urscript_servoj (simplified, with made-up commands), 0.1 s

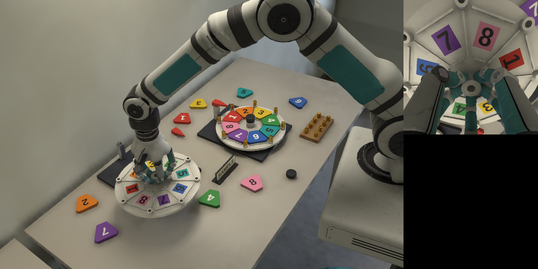R joints -14 39 92 0 49 51, 627 143 132, -1 0 -100, 80 -61 -1, 21, tips 0 -19 146, 19 -6 146, 11 16 146, -10 15 146, -17 -6 145. Torso joints 708. Base. Camera 105 752 912, 40 -67 -63, -89 -46 -7
servoj([-0.2436, 0.6875, 1.6047, 0.0076, 0.8532, 0.8885])
rq_move(221)
set_thumb([0.000, -0.019, 0.146])
set_index([0.019, -0.006, 0.146])
set_middle([0.011, 0.016, 0.146])
set_ring([-0.010, 0.015, 0.146])
set_little([-0.017, -0.006, 0.145])
set_torso([0.708])
set_base([0.000, 0.000, 0.0000])

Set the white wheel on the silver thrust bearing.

servoj([-0.1850, 0.7273, 1.5226, -0.0018, 0.8856, 1.2722])
rq_move(224)
set_thumb([0.000, 0.010, 0.125])
set_index([-0.020, 0.007, 0.113])
set_middle([-0.010, -0.020, 0.113])
set_ring([0.012, -0.018, 0.115])
set_little([0.017, 0.008, 0.116])
